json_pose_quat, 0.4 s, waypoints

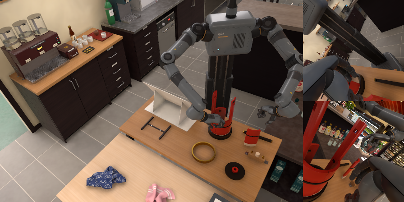R 531 -135 209, -5 21 -98, -5 98 21, 32, tips 16 22 124, 26 71 125, 6 71 125, -13 41 66. L 531 148 246, 1 -22 -97, 96 29 -5, 42, tips 17 -18 124, 26 -76 125, 6 -76 124, -13 -40 67. Base. Camera 1499 -365 1361, -73 -11 -68, -4 99 -12
{"right": {"position": [0.531, -0.135, 0.209], "rotation": [0.020, 0.029, -0.994, -0.107], "gripper": 0.032, "thumb": [0.016, 0.022, 0.124], "index": [0.026, 0.071, 0.125], "middle": [0.006, 0.071, 0.125], "ring": [-0.013, 0.041, 0.066]}, "left": {"position": [0.531, 0.148, 0.246], "rotation": [0.071, 0.591, 0.799, -0.087], "gripper": 0.042, "thumb": [0.017, -0.018, 0.124], "index": [0.026, -0.076, 0.125], "middle": [0.006, -0.076, 0.124], "ring": [-0.013, -0.040, 0.067]}, "base": [0.000, 0.000, 0.000]}

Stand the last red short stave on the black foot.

{"right": {"position": [0.516, -0.109, 0.154], "rotation": [0.035, -0.082, -0.992, -0.094], "gripper": 0.033, "middle": [0.006, 0.072, 0.125]}, "left": {"position": [0.546, 0.141, 0.228], "rotation": [0.139, 0.668, 0.720, -0.127], "gripper": 0.043, "middle": [0.006, -0.077, 0.125]}}
